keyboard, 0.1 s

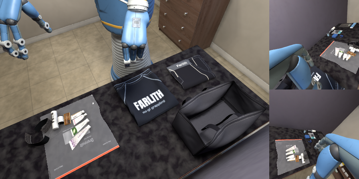R -474 409 564, 0 100 0, -31 0 -95, 154, tips 26 -17 196, 37 167 199, 7 168 200, -22 168 194. L -68 534 554, -17 99 2, -1 -2 100, 47, tips 27 -20 198, 28 -116 188, 11 -70 120, -18 -65 107. Camera 854, -5 83 56, 100 6 0

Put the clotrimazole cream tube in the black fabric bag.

R> a1 L> a16 f14 s11 q3 j1 x13 thumb 1 -3 -5 index 0 2 0
